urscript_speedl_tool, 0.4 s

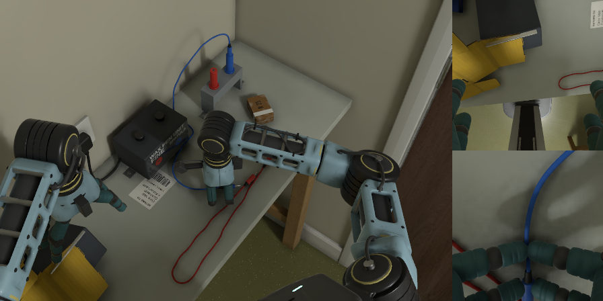R -18 1091 655, 0 100 0, -13 0 99, 0, tips 19 -7 109, 19 7 109, -19 11 108, -19 -10 108. L -238 825 432, 0 100 0, 70 0 71, 112, tips 19 66 131, 19 -66 131, -19 -66 131, -19 66 131. Base. Camera 1093, 0 82 58, 100 0 0

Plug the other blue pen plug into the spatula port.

speedl(in_tool([0.000, 0.000, -0.031, 0.00, 0.00, 0.00]), a=5) # right
rq_move(255) # right
set_thumb([0.000, 0.000, 0.000]) # right
set_index([0.000, 0.000, 0.000]) # right
set_middle([0.000, 0.000, 0.000]) # right
set_ring([0.000, 0.000, 0.000]) # right
speedl(in_tool([-0.001, -0.001, 0.000, 0.00, 0.00, 0.00]), a=5) # left
rq_move(0) # left
set_thumb([0.000, 0.000, 0.000]) # left
set_index([0.000, 0.000, 0.000]) # left
set_middle([0.000, 0.000, 0.000]) # left
set_ring([0.000, 0.000, 0.000]) # left
set_base([0.000, 0.000, 0.000])
